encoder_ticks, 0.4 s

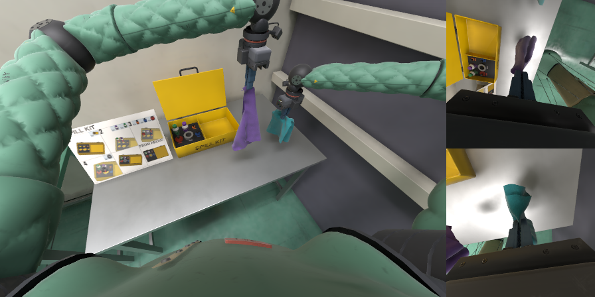R joints 101 62 -114 112 -91 75 -149, 709 -376 247, 0 0 -100, 30 -96 0, 4. L joints 96 16 -80 108 -82 99 20, 617 -144 483, 1 0 -100, -96 -28 0, 3. Torso joints 803. Base. Head -5 52. Camera 140 -13 755, 61 -5 -79, -9 -100 0
3197,2759,755,3317,1016,2902,352,4,3138,2229,1137,3281,1116,3171,2271,3,803,0,0,2048,1989,2638

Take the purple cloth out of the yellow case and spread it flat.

3196,2758,755,3317,1016,2903,352,6,3137,2229,1138,3282,1118,3171,2273,5,803,0,0,2048,1989,2638
